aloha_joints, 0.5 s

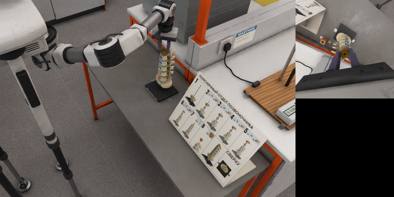R joints 66 113 -91 93 -67 88 163, 744 -157 282, 0 0 -100, -69 73 0, 27. Torso joints 624. Base. Camera 80 -1032 1171, 36 55 -75, 84 -54 1
[1.154, 1.976, -1.590, 1.627, -1.167, 1.529, 2.846, 0.25, 0.624, 0.000, 0.000, 0.000]

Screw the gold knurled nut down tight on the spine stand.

[1.153, 1.977, -1.588, 1.624, -1.165, 1.533, 2.844, 0.38, 0.624, 0.000, 0.000, 0.000]
